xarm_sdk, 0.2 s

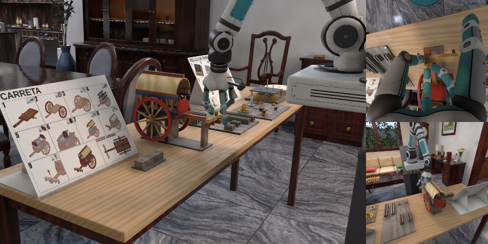R 444 45 953, 9 -18 -98, 92 39 1, 21, tips 0 -20 146, 98 -32 141, 11 15 146, -10 15 146, -95 -31 142. Base. Camera -82 1272 1276, 46 -85 -27, -88 -48 3
arm.set_servo_cartesian([444.5, 44.6, 952.8, 179.4, 11.6, 112.6])
arm.set_gripper_position(115)
arm.move_thumb(0.0, -19.8, 146.1)
arm.move_index(98.5, -32.1, 140.6)
arm.move_middle(11.2, 14.9, 146.0)
arm.move_ring(-10.0, 14.6, 145.8)
arm.move_little(-95.4, -30.9, 142.1)
base.move(0.0, 0.0, 0.0)

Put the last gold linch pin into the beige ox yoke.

arm.set_servo_cartesian([442.0, 47.8, 978.0, 178.4, 11.1, 112.4])
arm.set_gripper_position(163)
arm.move_thumb(0.0, -23.1, 146.8)
arm.move_index(108.5, -35.8, 133.1)
arm.move_middle(13.2, 18.9, 147.0)
arm.move_ring(-13.2, 18.5, 145.9)
arm.move_little(-108.4, -34.9, 133.1)
